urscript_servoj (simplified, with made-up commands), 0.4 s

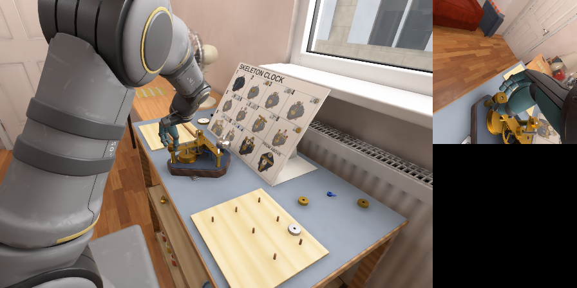R joints -12 25 37 103 26 41 -78, 315 373 93, 1 -1 -100, -25 97 -1, 29, tips 13 18 105, 20 60 105, 5 60 105. Torso joints 449. Base. Camera 158 -196 428, 41 76 -50, 88 -47 1
servoj([-0.2078, 0.4280, 0.6478, 1.7935, 0.4492, 0.7138, -1.3632])
rq_move(163)
set_thumb([0.013, 0.018, 0.105])
set_index([0.020, 0.060, 0.105])
set_middle([0.005, 0.060, 0.105])
set_torso([0.449])
set_base([0.000, 0.000, 0.0000])

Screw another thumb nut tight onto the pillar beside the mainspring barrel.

servoj([-0.3886, 0.8665, 0.6825, 1.1575, 0.0957, 1.5036, -1.9588])
rq_move(162)
